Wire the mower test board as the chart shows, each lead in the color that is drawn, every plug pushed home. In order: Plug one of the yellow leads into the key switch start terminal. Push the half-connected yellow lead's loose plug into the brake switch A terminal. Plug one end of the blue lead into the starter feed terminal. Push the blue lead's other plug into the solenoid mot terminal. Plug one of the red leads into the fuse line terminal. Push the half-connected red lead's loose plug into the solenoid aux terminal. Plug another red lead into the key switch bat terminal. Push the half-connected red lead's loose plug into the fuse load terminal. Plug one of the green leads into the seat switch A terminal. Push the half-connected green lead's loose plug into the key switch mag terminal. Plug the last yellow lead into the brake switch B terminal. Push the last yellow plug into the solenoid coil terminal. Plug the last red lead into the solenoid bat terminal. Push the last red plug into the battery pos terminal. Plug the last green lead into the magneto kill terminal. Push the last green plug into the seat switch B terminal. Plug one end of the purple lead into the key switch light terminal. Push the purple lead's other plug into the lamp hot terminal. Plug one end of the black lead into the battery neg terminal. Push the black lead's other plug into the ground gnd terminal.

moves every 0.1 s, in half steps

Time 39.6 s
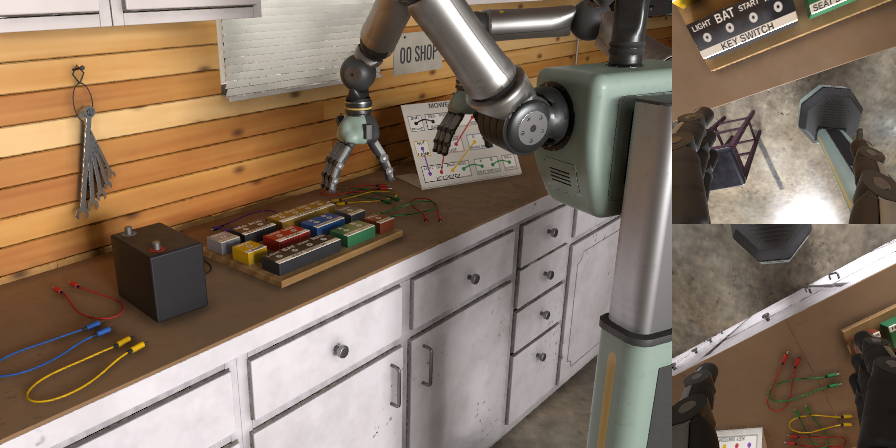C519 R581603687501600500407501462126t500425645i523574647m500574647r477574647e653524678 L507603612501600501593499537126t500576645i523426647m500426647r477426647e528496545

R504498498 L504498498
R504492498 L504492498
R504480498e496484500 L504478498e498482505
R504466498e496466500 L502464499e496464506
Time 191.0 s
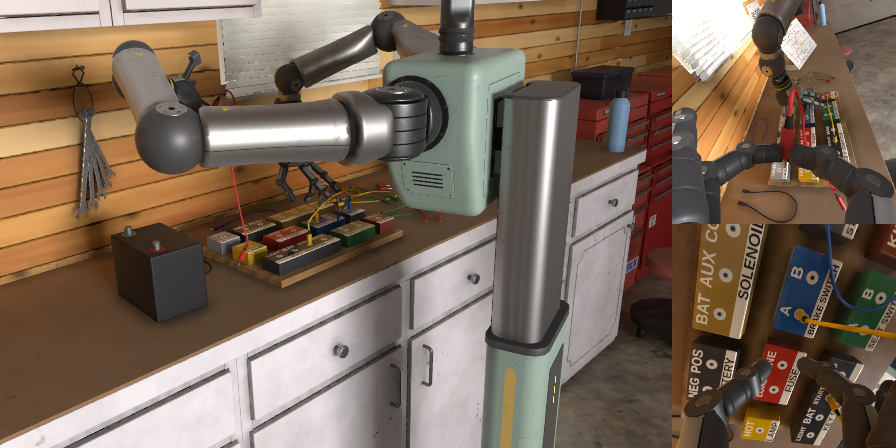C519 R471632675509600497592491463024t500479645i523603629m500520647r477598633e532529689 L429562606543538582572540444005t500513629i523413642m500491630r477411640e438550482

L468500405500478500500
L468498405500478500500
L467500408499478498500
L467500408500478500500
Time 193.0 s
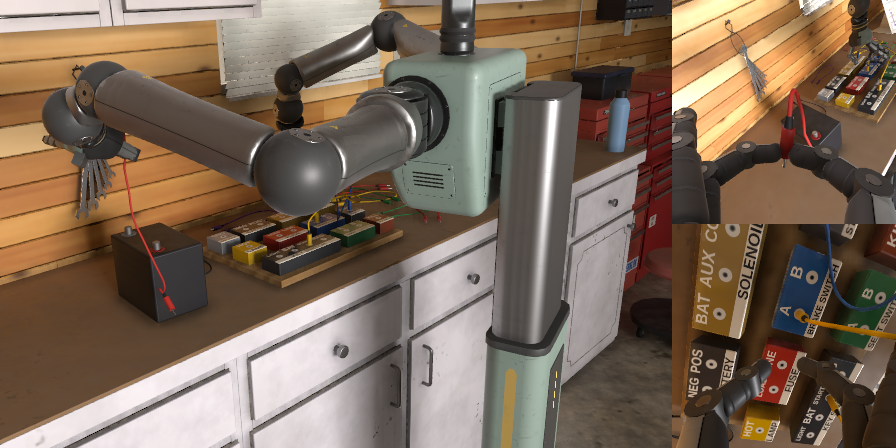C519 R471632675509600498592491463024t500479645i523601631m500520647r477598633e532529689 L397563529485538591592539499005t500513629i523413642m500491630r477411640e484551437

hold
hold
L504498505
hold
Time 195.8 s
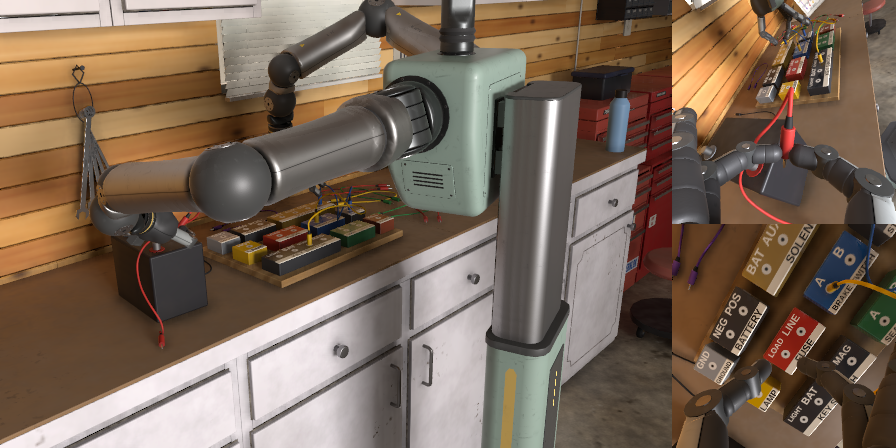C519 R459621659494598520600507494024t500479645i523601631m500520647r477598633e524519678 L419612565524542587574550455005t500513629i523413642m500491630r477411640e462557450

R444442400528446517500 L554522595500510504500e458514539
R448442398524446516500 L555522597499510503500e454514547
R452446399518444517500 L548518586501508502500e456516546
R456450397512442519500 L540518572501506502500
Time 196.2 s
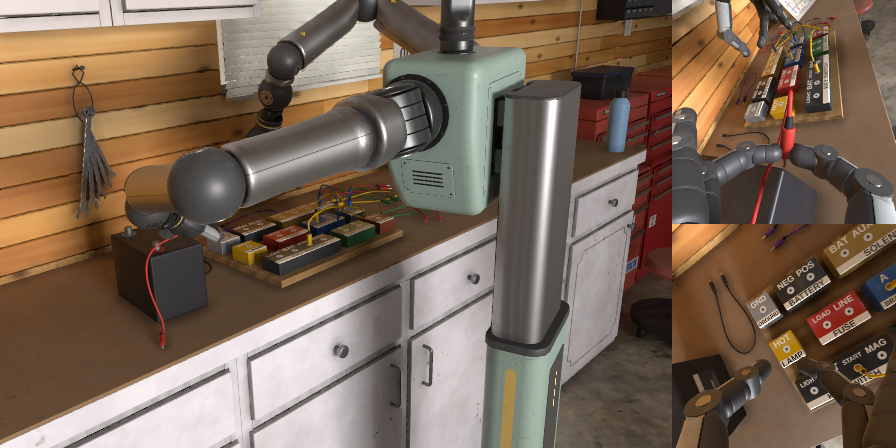C519 R447611639474592529593516532024t500479645i523601631m500520647r477598633e516509662 L428616582529543586570551451005t500513629i523413642m500491630r477411640e453561459

R461452395505440522500 L530510553501504502500
R462452390500436526500 L523506534501504502500
R467460393496436528500e514492507 L512502514
R473468397492438529500e512502519 L504500505
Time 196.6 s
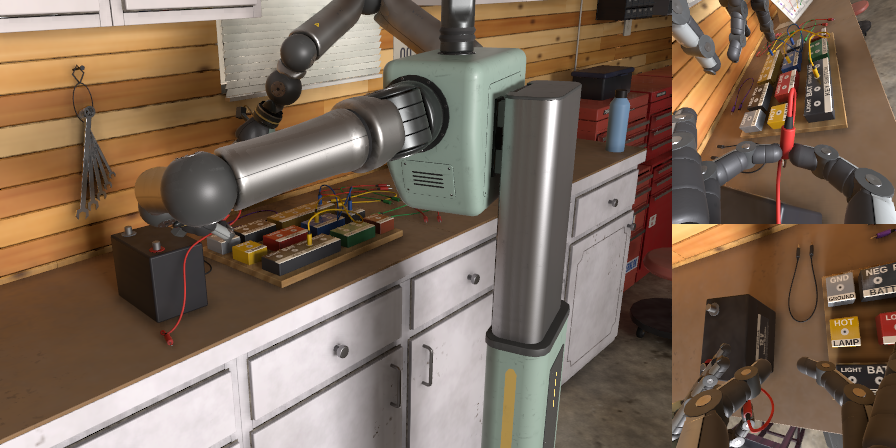C519 R437600612445583508559532574024t500479645i523601631m500520647r477598633e517505659 L433618590531543585568552449005t500513629i523413642m500491630r477411640e450563464

R482482408492446527500e504516524
R489496427492460523500e496524521
R496508452495476515500
R502512473497488508500
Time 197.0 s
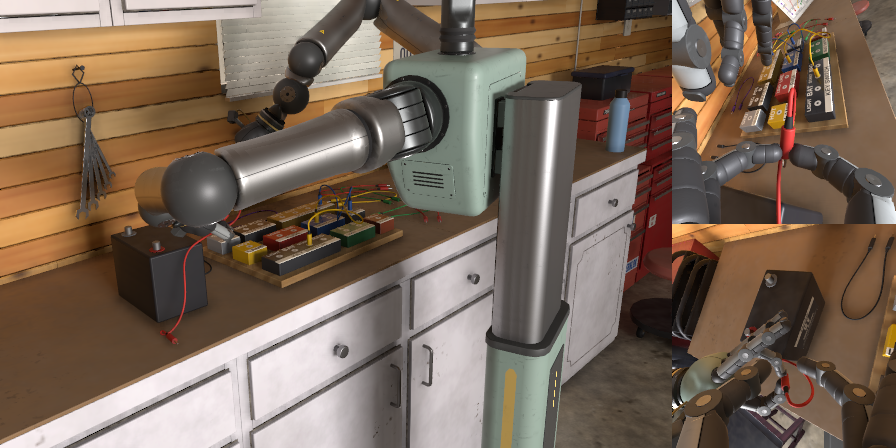C519 R434600598435575489533541585024t500479645i523601631m500520647r477598633e516508661 L432618590531543585568552449005t500513629i523413642m500491630r477411640e450563464

R505508487497494503500
hold
hold
hold
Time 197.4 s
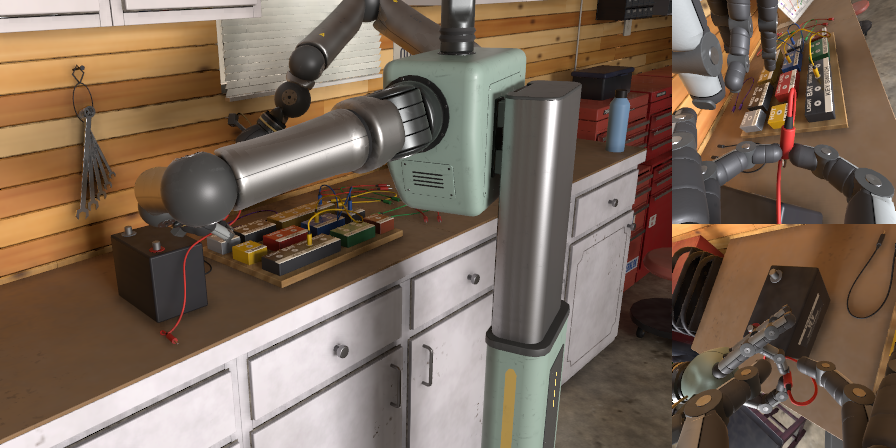C519 R435601596434574488531542585024t500479645i523601631m500520647r477598633e516509662 L433618590531543585568552449005t500513629i523413642m500491630r477411640e450563464

hold
hold
R503500501
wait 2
R503498503
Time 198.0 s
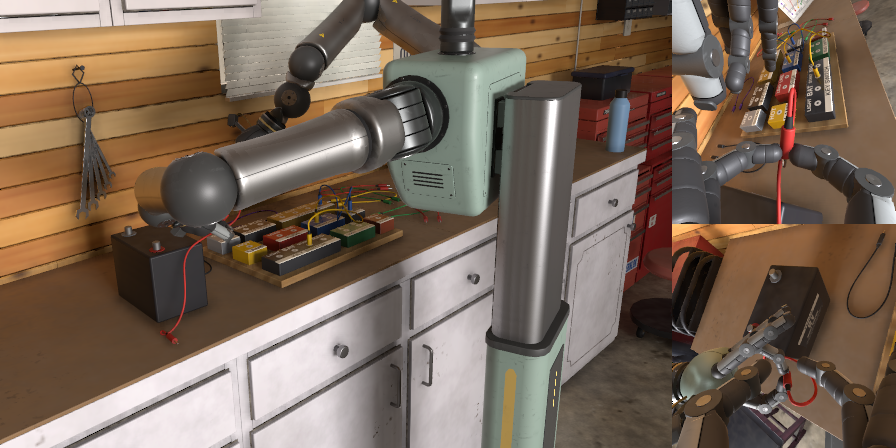C519 R434601597434574487532542585024t500479645i523601631m500520647r477598633e516509662 L432618590531542585568552449005t500513629i523413642m500491630r477411640e450563464

hold
R504502498
R505508496
R508516493 L502498499
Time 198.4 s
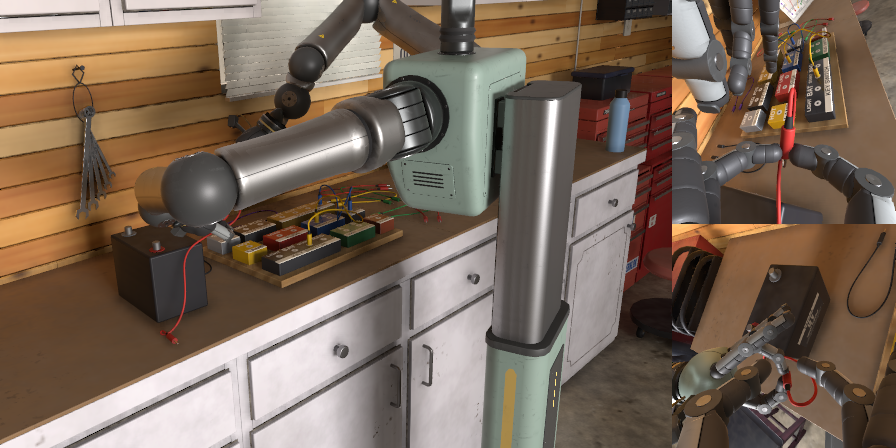C519 R434602596434574487532542585024t500479645i523601631m500520647r477598633e515510662 L433618590531543585568552449005t500513629i523413642m500491630r477411640e450563464

R510526487499498503500
R511532485
R512538482498500501500
R514534481498500501500
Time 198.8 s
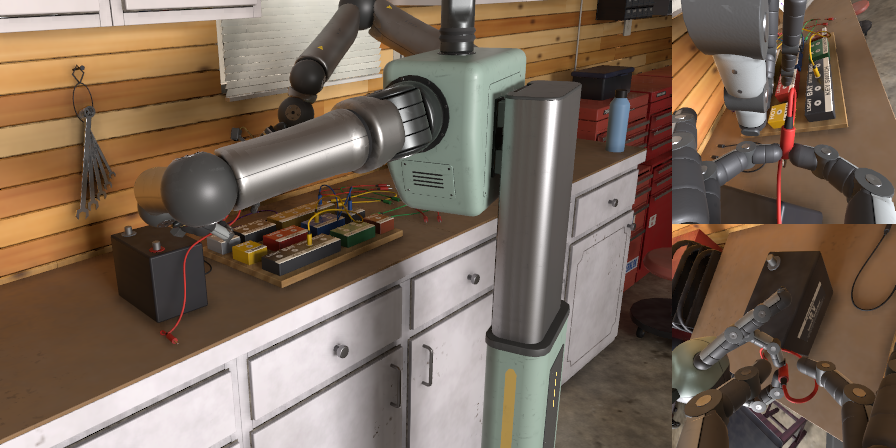C519 R436609593434574486531543585024t500479645i523601631m500520647r477598633e511514660 L432618590531543585568552449005t500513629i523413642m500491630r477411640e450563464

R513526484
R511516489t500501500m500498500
R510510494t500505499i500500499m500492498r500504497
R507504497t500501500i500501499m500498500r500505496
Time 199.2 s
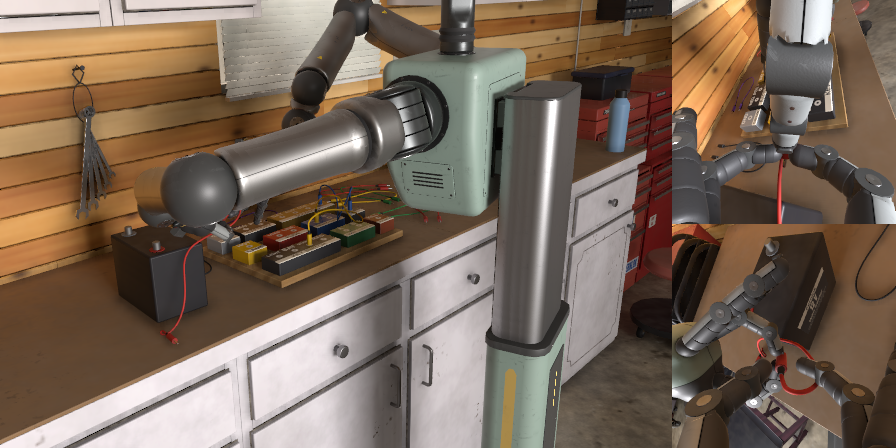C519 R438613590434573486530544585021t500480645i523601631m500518647r477598633e509517659 L432618590531542585568552449005t500513629i523413642m500491630r477411640e450563464

Rt500503499m500495498
Rt500500501m500502500
Rt500501500i500503497m500499500
Rt500504500m500498501
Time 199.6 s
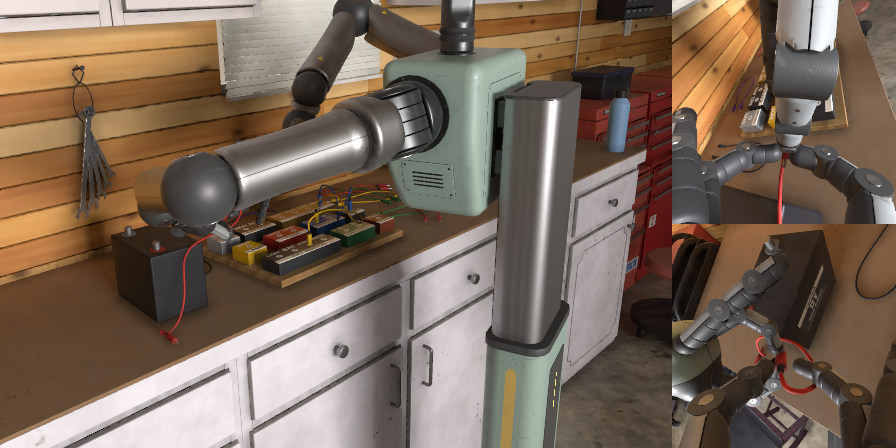C519 R438614590434573486530544585017t500481645i523600632m500516646r477601630e509517659 L432618590531542585568552449005t500513629i523413642m500491630r477411640e450563464

Rt500505500
Rt500505500m500496500
Rt500499500m500495500
Rm500495500
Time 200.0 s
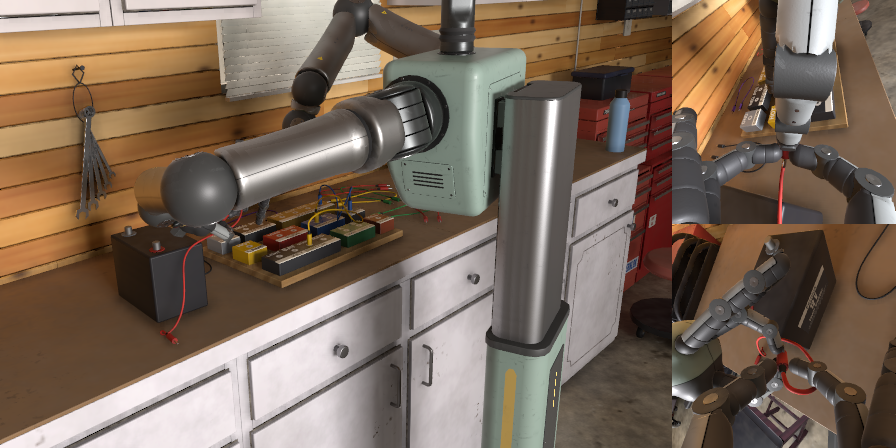C519 R438614590434573486530544585010t500484645i523599632m500512647r477601630e509517659 L432618590531543585568552449005t500513629i523413642m500491630r477411640e450563464

Rm500496500
Rt500501500m500499500
Rt500511496i500502498m500487494r500499500
Rt500520491i500499501m500474485r500497503
Rt500526487i500496503m500466477r500494505
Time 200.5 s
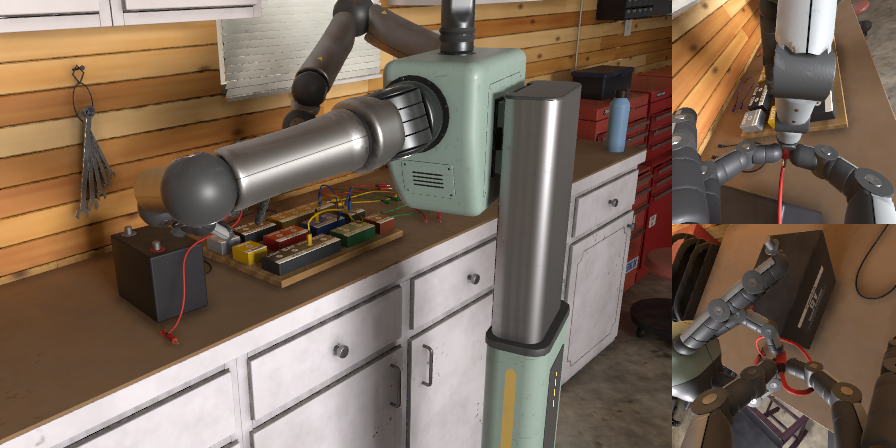C519 R438614590434573486530544585007t500484645i523598633m500509646r477600632e509517659 L432618590531542585568552449005t500513629i523413642m500491630r477411640e450563464

Ri500494504r500494505
Ri500494504m500467479r500493505
Ri500493504r500494504
Ri500493504r500496503
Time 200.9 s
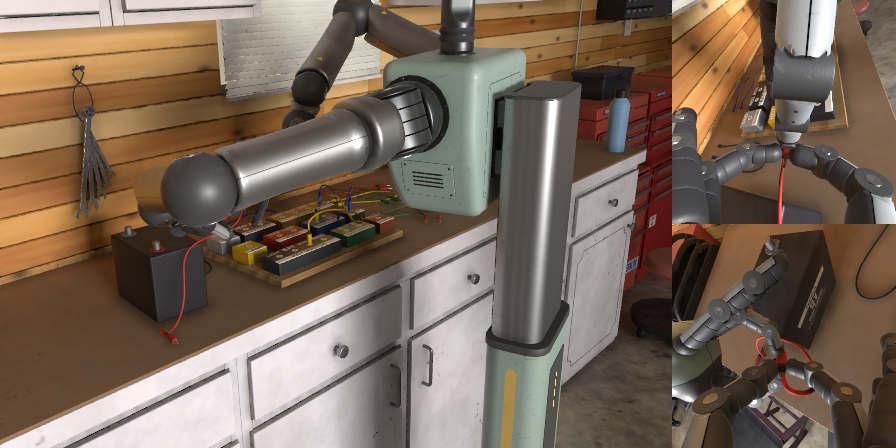C519 R438614590434573486530544585005t500486644i523591638m500509646r477591638e509517659 L432618590531543585568552449005t500513629i523413642m500491630r477411640e450563464

Ri500493504r500495503
Ri500493504r500495503
Ri500493504r500497502
R504496500i500493503r500497502
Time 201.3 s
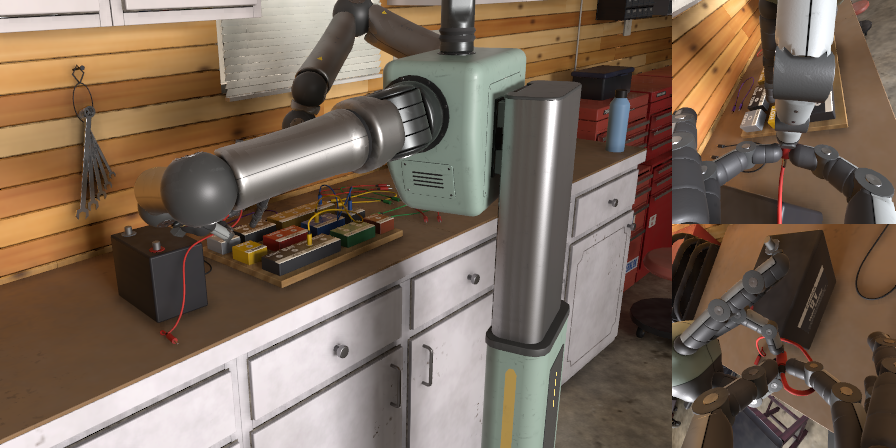C519 R438614590434573486530544585005t500486644i523583643m500509646r477586641e509517659 L432618590531543585568552449005t500513629i523413642m500491630r477411640e450563464

hold
Ri500497501r500499500
hold
hold
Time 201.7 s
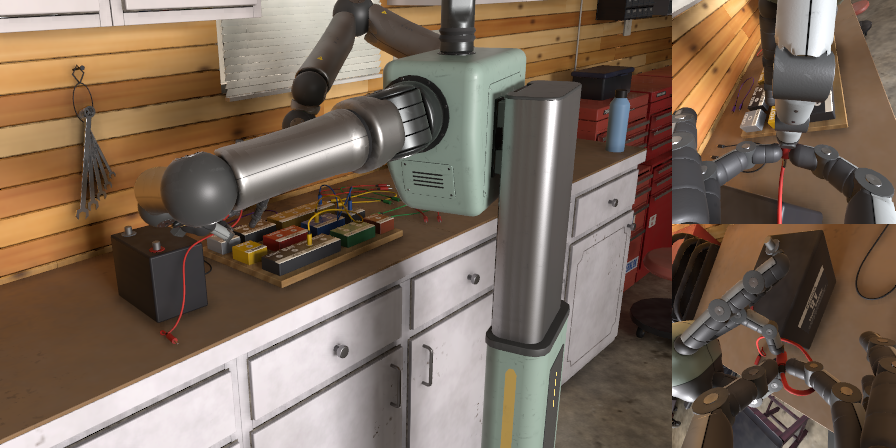C519 R438614590434573486530544585005t500486644i523578645m500509646r477584642e509517659 L432618590531542585568552449005t500513629i523413642m500491630r477411640e450563464

Rr500497501 Lt500496498m500508494
L503500501t500500501m500501500
Rr500495502 Lt500501500m500499500
Rr500495502 Lt500501500
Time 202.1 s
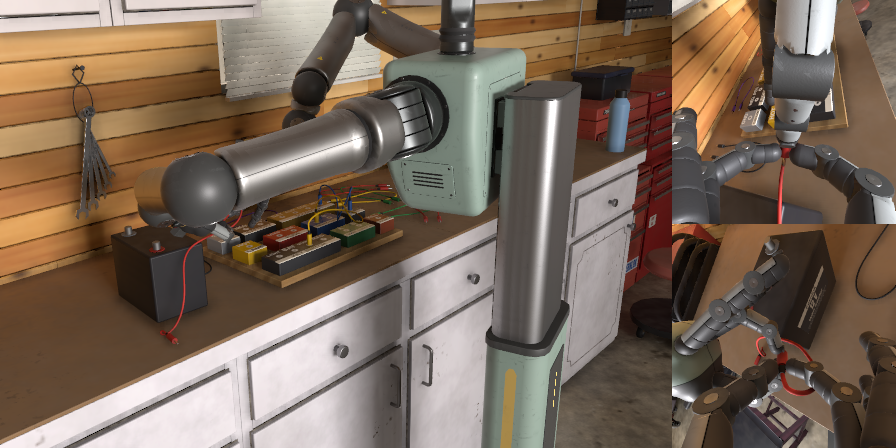C519 R438614590434573486530544585005t500486644i523578645m500509646r477582643e509517658 L432618590531543585568552449007t500514630i523413642m500490630r477411640e450563464

Lt500501500m500499500
Lt500502500m500499500
Lt500506500i500499499m500494500
Lt500507500i500492494m500492500r500493495
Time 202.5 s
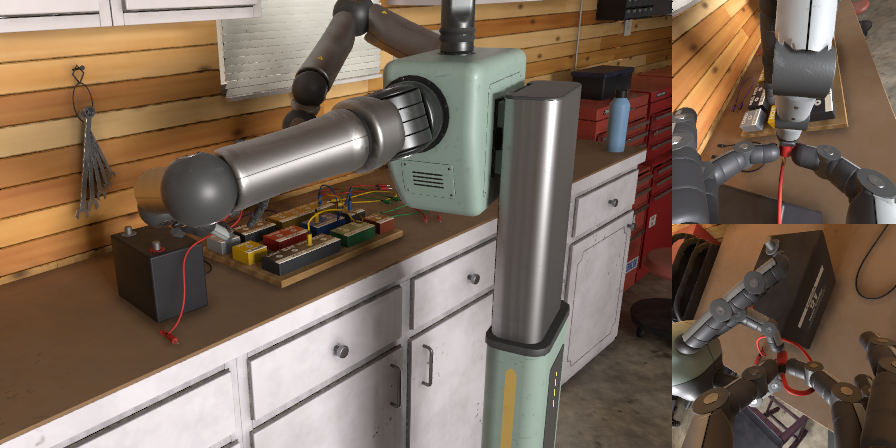C519 R438613590434573486530544585005t500486644i523578645m500509646r477578645e509517658 L432618590531543585568552449011t500516629i523413642m500488630r477411640e450563464

Lt500505499i500491494m500494500r500491493
Lt500501500i500489492m500497501r500493495
Li500491493r500496497
Lt500499500r500496497
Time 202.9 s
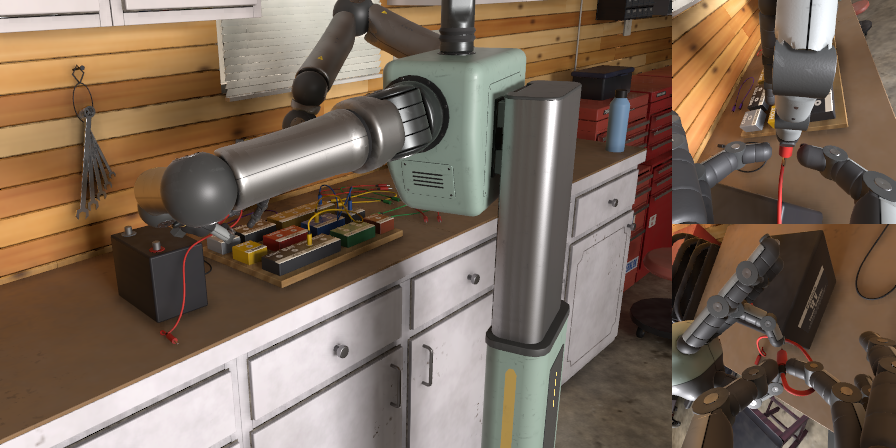C519 R438613590434573486530544585005t500486644i523578645m500509646r477578645e509517659 L432618590531543585568552449021t500520629i523403634m500482631r477405636e450563464

Lr500496496
Li500496496r500496496
L501496497i500497497r500496497
L501494493i500497497r500492493
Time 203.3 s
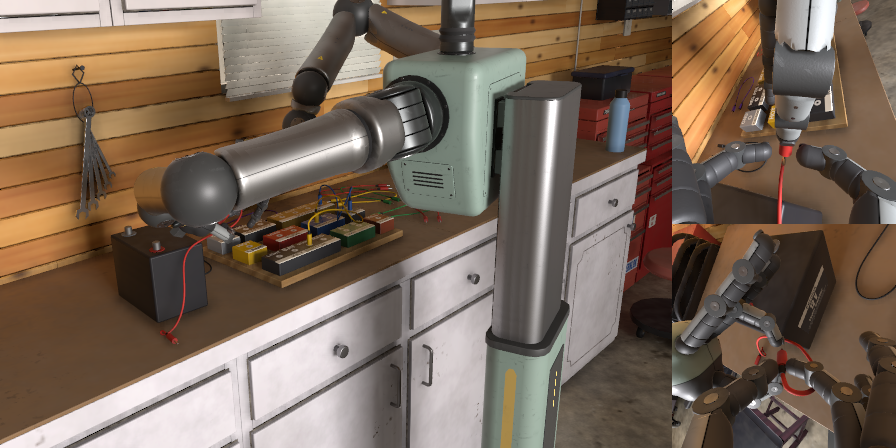C519 R438613590434573486530544585005t500486644i523578645m500509646r477578645e509517659 L432618590531542585568552449020t500520629i523400632m500482631r477403634e450563464

L498488484i500497498
L494480474r500496496
L489472463500504506500i500497497
L485468452500510515500
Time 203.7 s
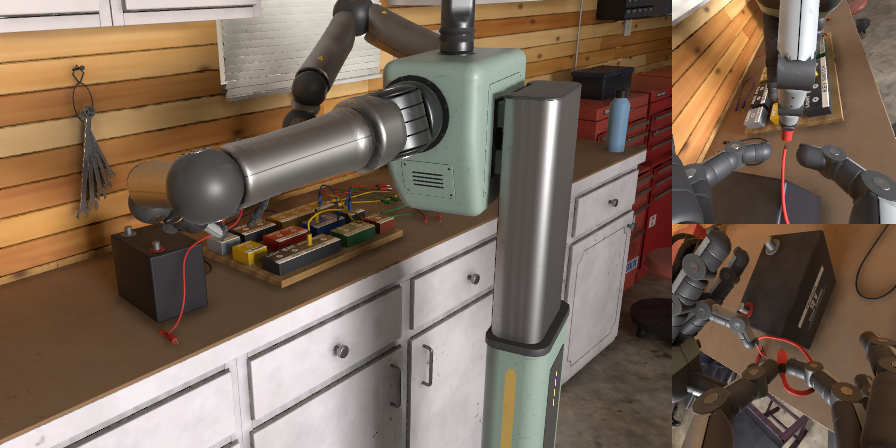C519 R438613590434573486530544585005t500486644i523578645m500509646r477578645e509517659 L430614583531543584565555448020t500520629i523398630m500482631r477400632e452561460

L481472443501518528500i500499499r500497497
L478480440501526540500r500496496
L476496441500536552500r500496496
L475516443497542557500
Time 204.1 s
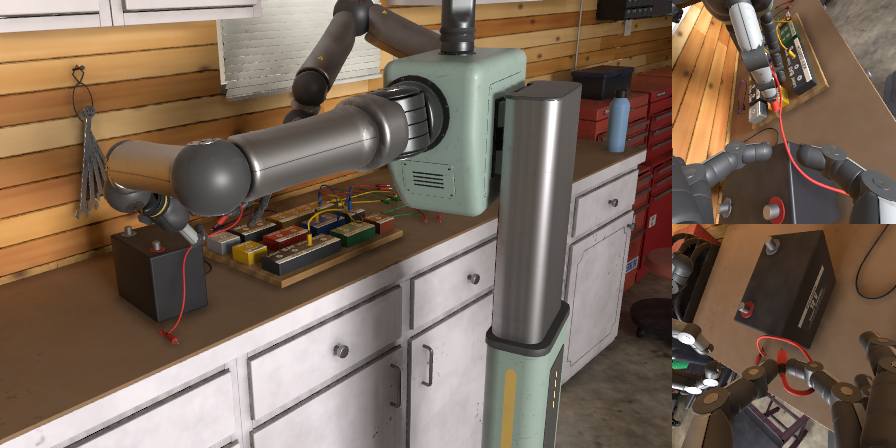C519 R438613590434573486530544585005t500486644i523578645m500509646r477578645e509517659 L424612569533554578532571438020t500520629i523397629m500482631r477401632e455557457

L475534445493546561500
L478550446488548561500e480484521
L480564450480550558500
L481574454473550554500
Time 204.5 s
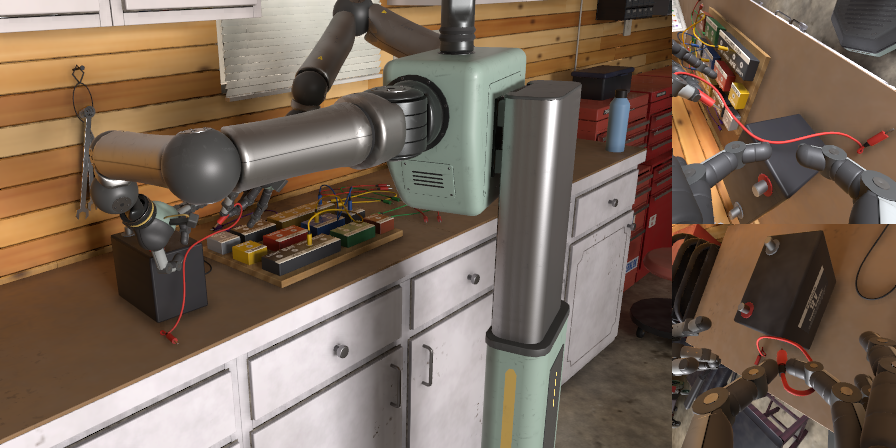C519 R438613590434573486530544585005t500486644i523578645m500509646r477578645e509517659 L419622559530572563482569430020t500520629i523397629m500482631r477401633e452554460

L483582457465552551500r500496496
L485586463459550547500
L487584469456546540500e455494559
L489578472457542533500r500496496e457496565
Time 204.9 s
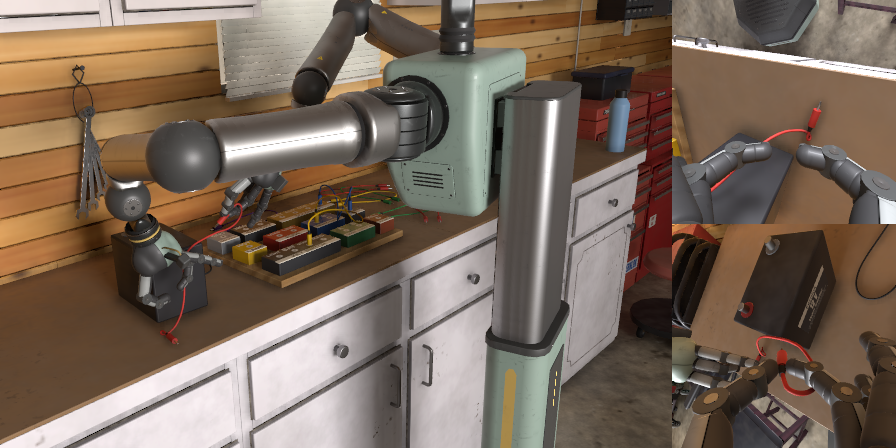C519 R438614590434573486530544585005t500486644i523578645m500509646r477578645e509517659 L414644548518595525433530433020t500520629i523397629m500482631r477402633e444553470

L492560480465532525500e467500557
L497542488474520517500
L500522494485510511500r500496496
L503510497
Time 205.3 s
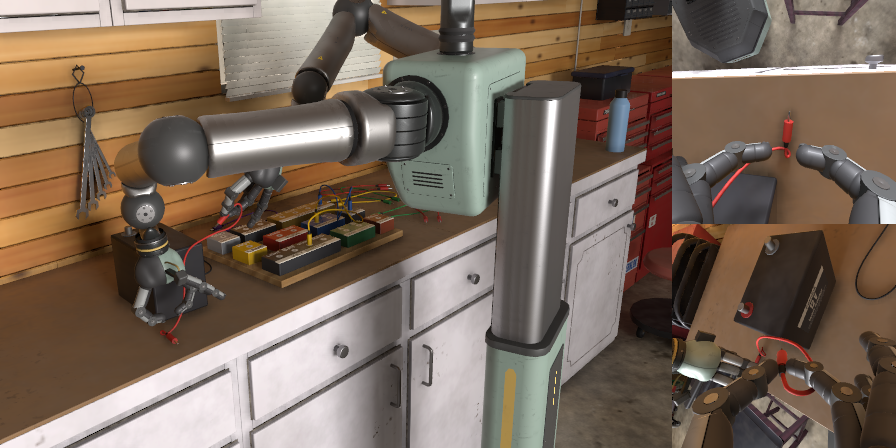C519 R438613590434573486530544585005t500486644i523578645m500509646r477578645e509517658 L412652545509599508422512439020t500520629i523397629m500482631r477402633e440554479

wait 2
Lr500496496
hold
Lr500494494
L503504501
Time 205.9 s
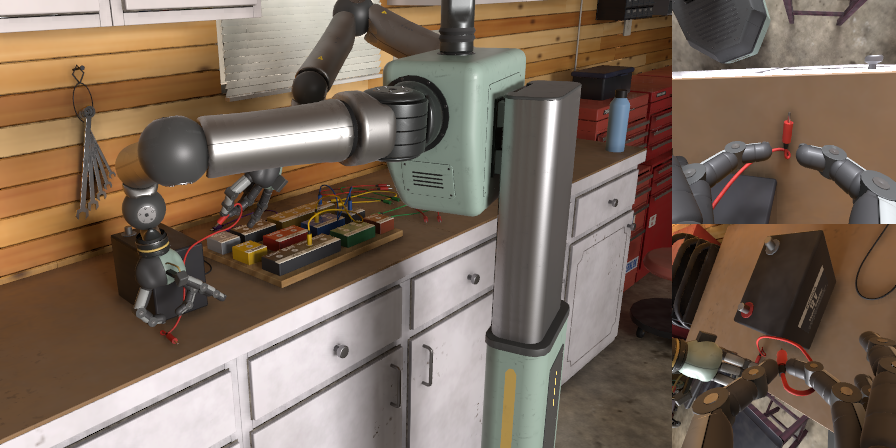C519 R438613590434573486530544585005t500486644i523578645m500509646r477578645e509517659 L412652545509599508422512439020t500520629i523397629m500482631r477402633e439554479

L503514501
L503526501498502501500r500496496
L503536503
L503540503
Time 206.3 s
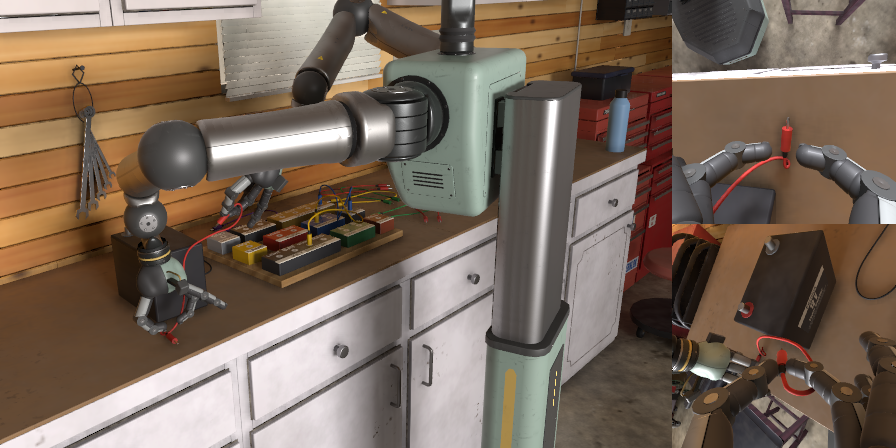C519 R438613590434573486530544585005t500486644i523578645m500509646r477578645e509517659 L412658546509599507421511440020t500520629i523397629m500482631r477401633e439556481

L503538503
L503528503
L504520500t500498500m500502500r500496496
L504510500i500501501m500503499r500496497
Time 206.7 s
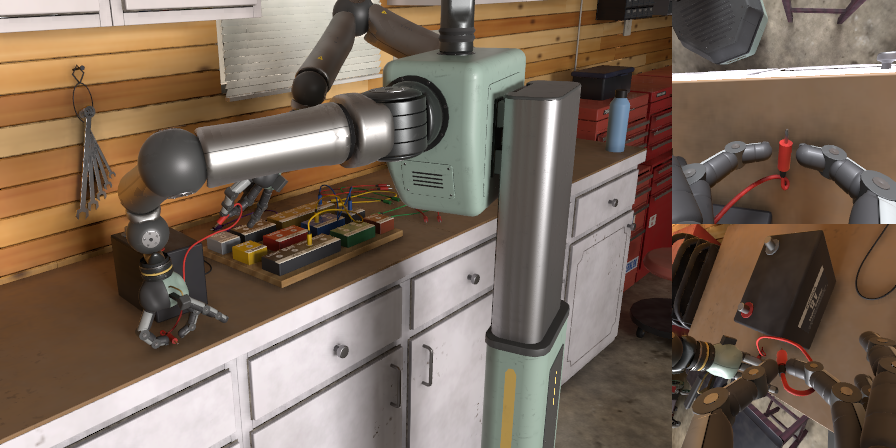C519 R438613590434573486530544585005t500486644i523578645m500509646r477578645e509517659 L412665546509599507421511440020t500520629i523397629m500482631r477402633e438559483

L504506500t500496498i500504504m500507497r500498498
Lt500501500i500500501m500501500r500496496
Lt500498500i500501501m500503499r500499499
Lt500501502i500498498m500500502r500498498
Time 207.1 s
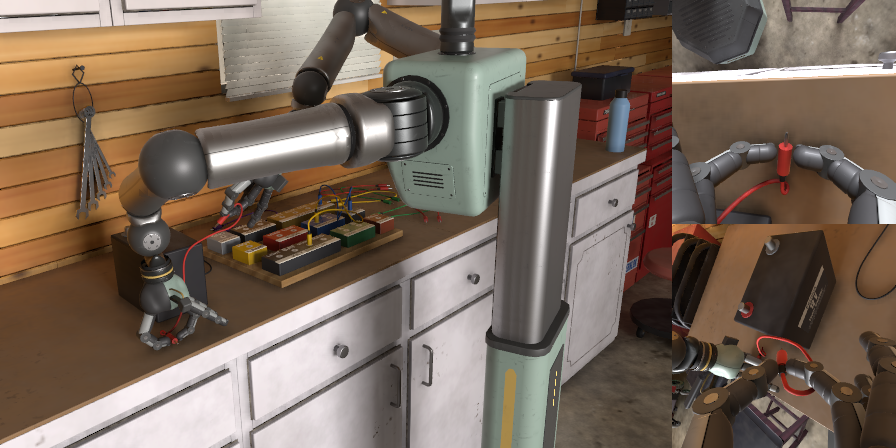C519 R438613590434573486530544585005t500486644i523578645m500509646r477578645e509517658 L413666546509599507421511440013t500517627i523399631m500486630r477398630e438560483

Lt500497502m500504501
Lt500497502i500498498m500504501r500499499
Lt500496501m500505500
Lt500501501m500501500
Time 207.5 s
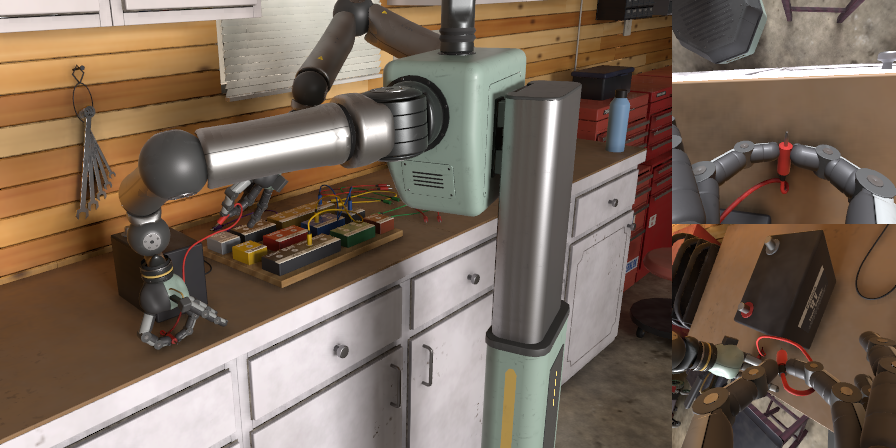C519 R438613590434573486530544585005t500486644i523578645m500509646r477578645e509517658 L412666546508599507421511440008t500514628i523400631m500489631r477398629e438560483

Lt500498499i500499499m500506496r500502502
Lt500495497i500502502m500512492r500505505
Lt500492496i500505504m500515490r500506505
Li500507505m500513492r500506505
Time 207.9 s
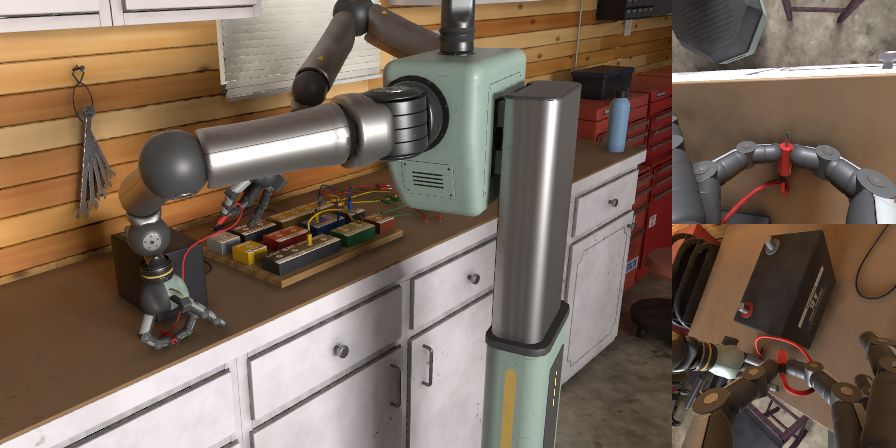C519 R438614590434573486530544585005t500486644i523578645m500509646r477578645e509517659 L412666546509599507421511440005t500514627i523403634m500491629r477402633e438560483

Li500507505m500513493r500506505
Lt500492496i500507505r500507505
Li500507504r500507505
Li500507504
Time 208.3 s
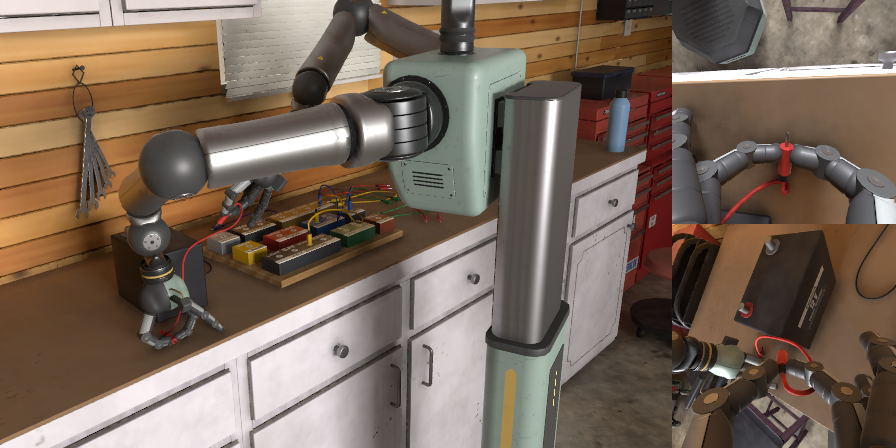C519 R438613590434573486530544585005t500486644i523578645m500509646r477578645e509517659 L413666546509599507421511440005t500514627i523412640m500491630r477410639e438560483

Li500505503r500506503
Li500506503
R503498503 L503498501r500504502
R506492510495506498500 L502492499r500506503
R511484521488514492500 L502482499t500491496i500505503r500507503
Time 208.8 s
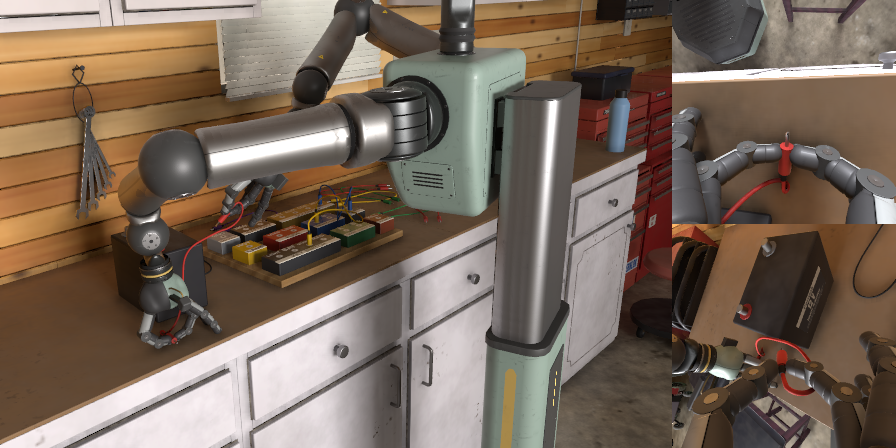C519 R439613591434574486534545582005t500486644i523578645m500509646r477578645e509517659 L412665546509599507421512440005t500514628i523418643m500491630r477417643e438559483

R518472540482524483500e527484530 L507466501501502502500i500505502
R526464558476536478500e541480542 L511450506502504504500r500504502
R534460577471546471500e552482552 L522436512499510507500
R537462591469554465500e556490557 L538426524496516512500
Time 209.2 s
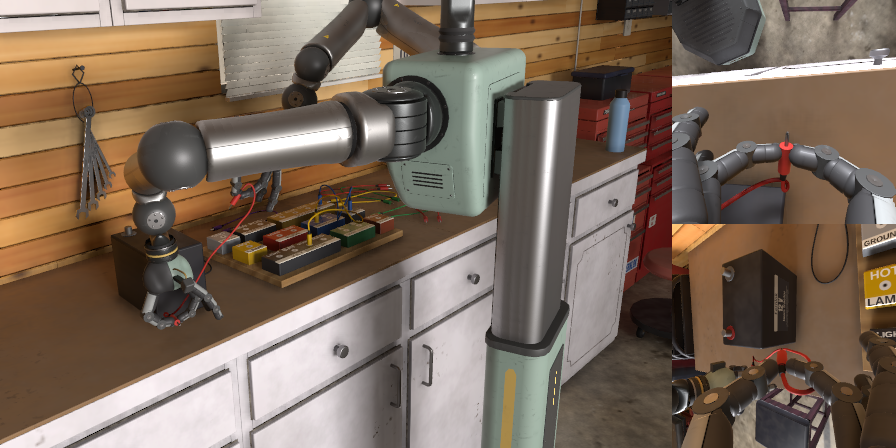C519 R444605605445583489564550559005t500486644i523578645m500509646r477578645e518513669 L416654548505600507417508444005t500513628i523422645m500491630r477422645e439556480

R537468602472558462500e556492553 L551418540497524519500
R540480609475558460500e550498544 L562416552496532521500e491448525
R543494610482552462500e541502537 L561420566498538522500e485426547
R543506612489548461500e529506529 L556422574501542523500e486422560
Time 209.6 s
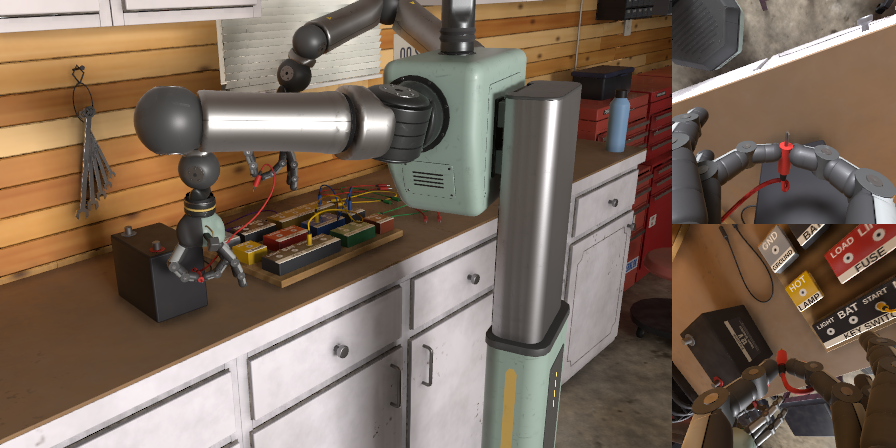C519 R453603629467594493592534518005t500486644i523578645m500509646r477578645e530512680 L428636560490599506406493467005t500513628i523422645m500491630r477422645e438544484

R542520613493542462500e517510521 L549424584506544521500e493424563
R541532611498534462500 L541428589512546519500e497438551
R539544605503526464500 L528432595519548516500
R537554595505518470500 L517440599527548513500
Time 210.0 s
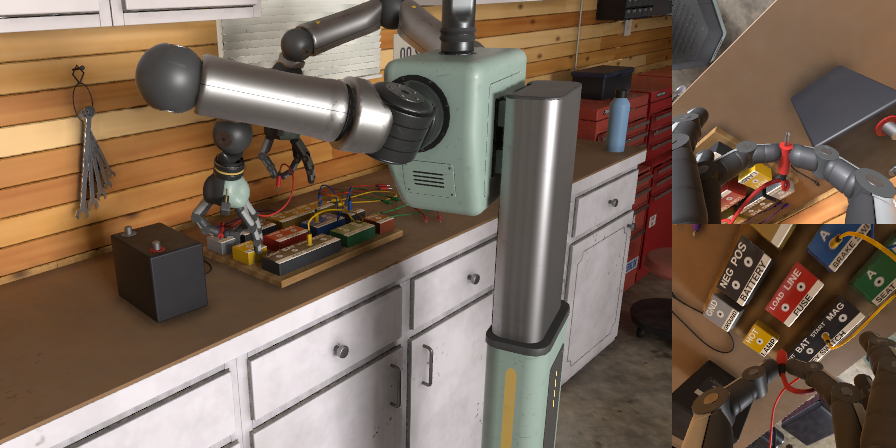C519 R462611653492600497600507494005t500486644i523578645m500509646r477578645e533515684 L435621581481596522402480499005t500513628i523422645m500491630r477422645e437531495

R530562579505512474500 L506446605536548509500
R523568562505508481500 L496452607542550509500
R516570539504504488500 L484460608547550509500
R510568520 L477466609549546508500
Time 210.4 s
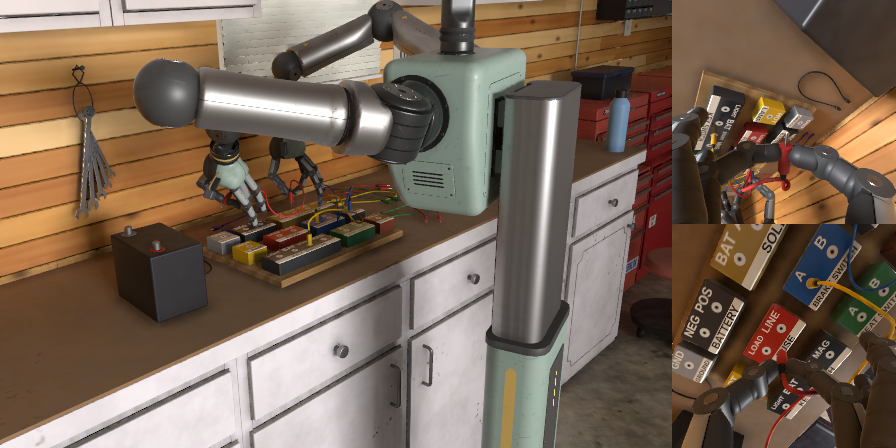C519 R466624664505600498599495489005t500486644i523578645m500509646r477578645e529522685 L434612602488585552407471525005t500513628i523422645m500491630r477422645e436536492

R506560509501500497500 L475474597546540507500
R503550503502500499500 L475482582540532508500
R502536499 L478488558529522508500
R504522498e490510496 L485492537517512506500
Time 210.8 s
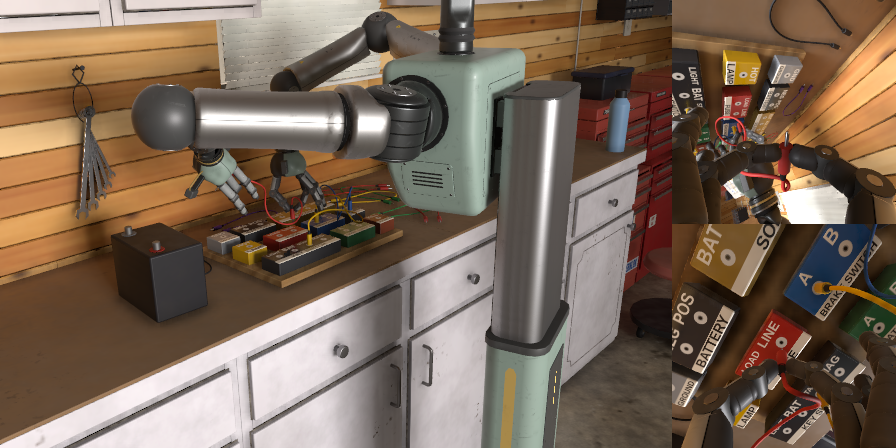C519 R466636665506600499599494489005t500486644i523578645m500509646r477578645e526529685 L429607622500566575418457537005t500513628i523422645m500491630r477422645e435544492

R504510498 L494496517510506503500
hold
hold
hold
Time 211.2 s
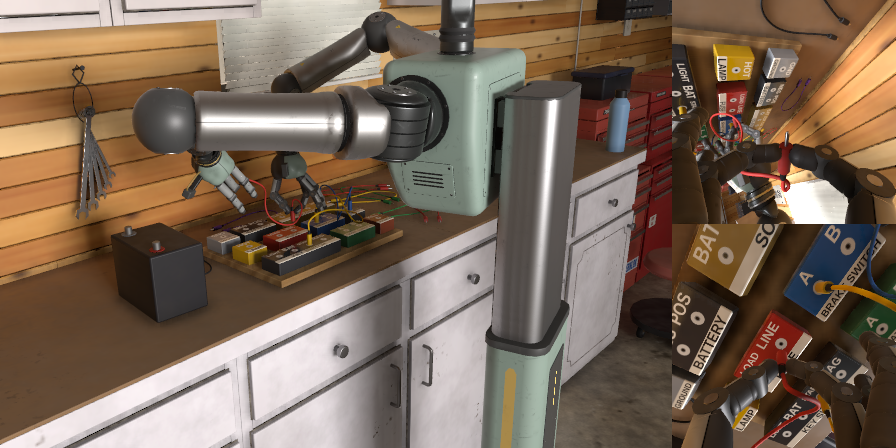C519 R467637665506600499599494489005t500486644i523578645m500509646r477578645e526529685 L428607623501564577419456538005t500513628i523422645m500491630r477422645e434546493

hold
hold
R502498499
R500498500
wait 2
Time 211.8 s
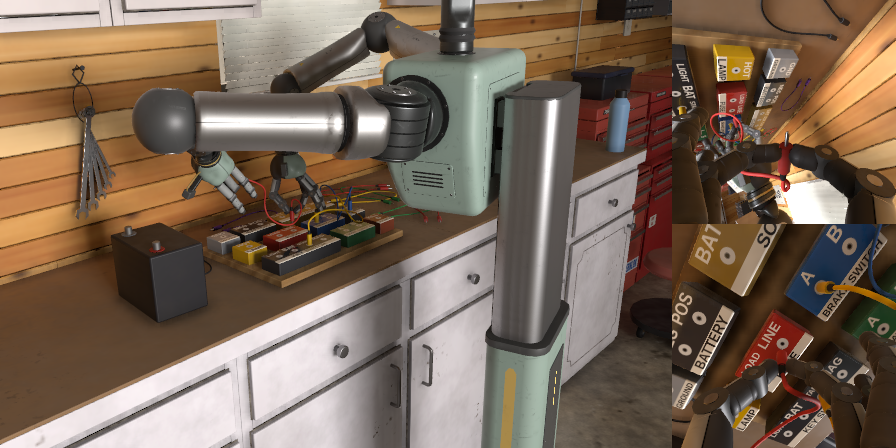C519 R466637665506600499599494489005t500486644i523578645m500509646r477578645e526529685 L428607623501564577419456538005t500513628i523422645m500491630r477422645e434546493

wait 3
R504500498
R504502500501500502500
R506506500500500504500 Lt500491494m500513493
R506508500500500504500
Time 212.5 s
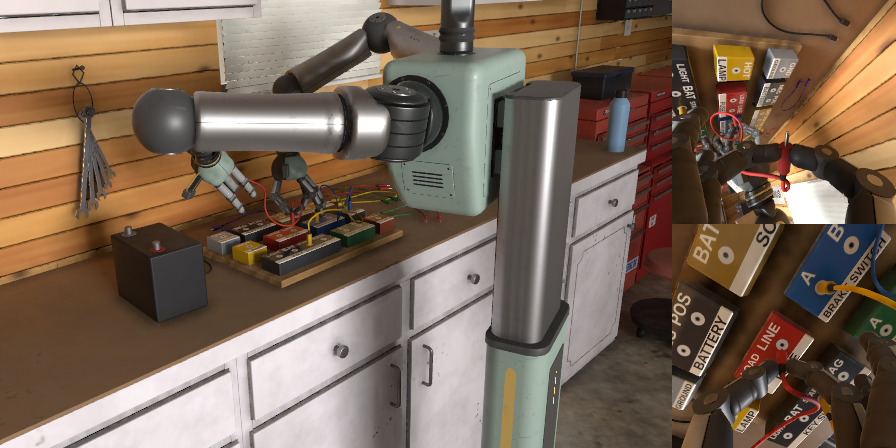C519 R467638665504600499599496489005t500486644i523578645m500509646r477578645e527529686 L428607623501564577419456538005t500513628i523422645m500491630r477422645e434546493

R506510500
R505510502501500502500
R504510500
R504510498
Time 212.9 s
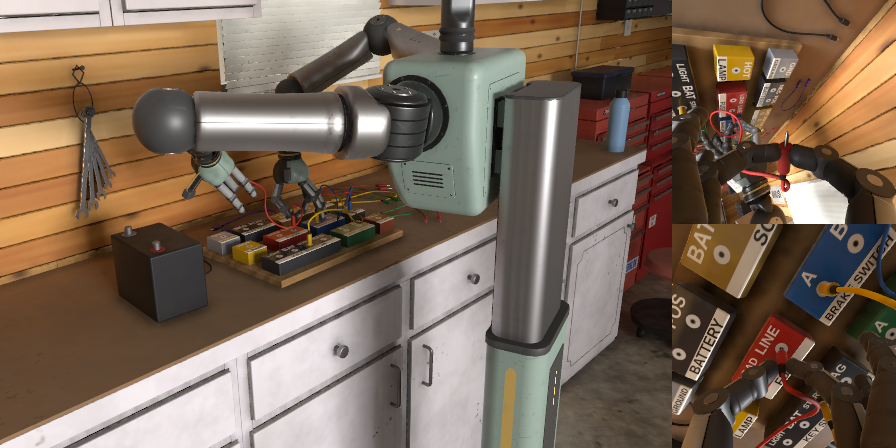C519 R467641665503600500599497489005t500486644i523578645m500509646r477578645e527531687 L428607623501564577419456538005t500513628i523422645m500491630r477422645e434546493

R502510499
R502510499
R503512501
R503512501
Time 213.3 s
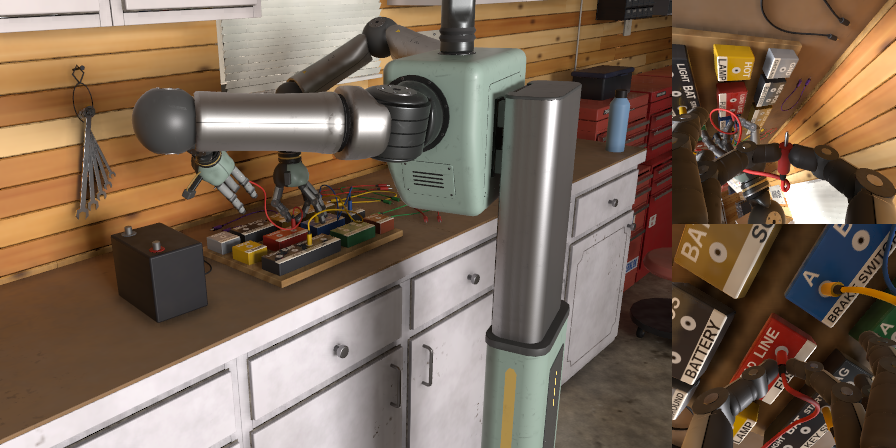C519 R467643665503600500599497489005t500486644i523578645m500509646r477578645e526532687 L428607623501564577419456537005t500513628i523422645m500491630r477422645e434546493

R502512499
R504516498
R504516500
R503516501
